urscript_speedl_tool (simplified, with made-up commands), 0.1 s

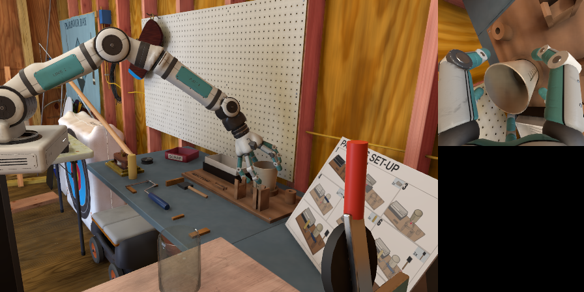R 164 389 1102, 53 84 -7, -59 43 69, 119, tips 0 -68 146, 64 -21 147, 40 55 147, -40 55 147, -64 -21 147. Base. Camera 480, 0 26 96, 100 -2 0

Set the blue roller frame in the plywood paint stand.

speedl(in_tool([-0.034, -0.046, -0.211, 0.00, 0.00, 0.00]), a=5)
rq_move(62)
set_thumb([0.000, 0.000, 0.000])
set_index([0.000, 0.000, 0.000])
set_middle([0.000, 0.000, 0.000])
set_ring([0.000, 0.000, 0.000])
set_little([0.000, 0.000, 0.000])
set_base([0.000, 0.000, 0.00])
